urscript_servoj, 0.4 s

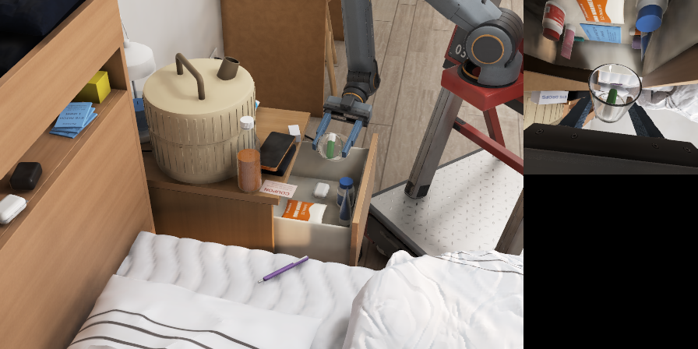R joints 59 53 135 88 75 -10, 514 -142 557, 79 55 -25, -58 82 -3, 73. Torso joints 350. Camera 1400 1072 1638, -38 -69 -62, -86 50 -3
servoj([1.0300, 0.9323, 2.3546, 1.5423, 1.3071, -0.1773])
rq_move(109)
set_torso([0.350])

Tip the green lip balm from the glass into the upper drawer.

servoj([1.0648, 1.0017, 2.3512, 1.5869, 1.3958, -0.2103])
rq_move(129)
